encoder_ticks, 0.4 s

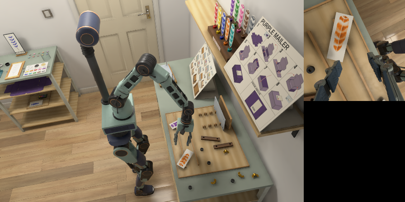R joints 24 33 -3 115 -17 40 -92, 369 -241 97, -19 -15 -97, -97 21 16, 64. Torso joints 426. Base. Camera 222 -1045 1399, 0 68 -73, 98 -14 -12
2322,2420,2010,3355,1852,2500,1004,64,426,0,0,2048

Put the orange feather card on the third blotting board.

2348,2497,1931,3266,1912,2481,1178,64,426,0,0,2048
